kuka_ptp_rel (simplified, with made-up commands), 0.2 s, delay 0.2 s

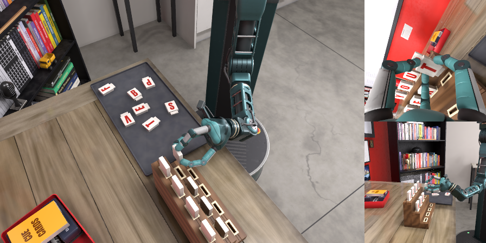R joints -5 0 90 -131 -65 -69, 513 -164 911, 60 -80 -7, -2 7 -100, 35, tips 0 -20 149, 25 15 151, -25 14 151. Torso joints 598. Base. Camera 920 -97 1587, -60 -9 -79, -13 99 -1

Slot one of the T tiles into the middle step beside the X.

PTP_REL {A1 0.25, A2 0.48, A3 -3.04, A4 -1.21, A5 -1.35, A6 2.26}
GRIP(20.3)
SET_index({index_x -1.0, index_y 0.0, index_z -1.0})
SET_middle({middle_x 0.0, middle_y 0.0, middle_z -1.0})
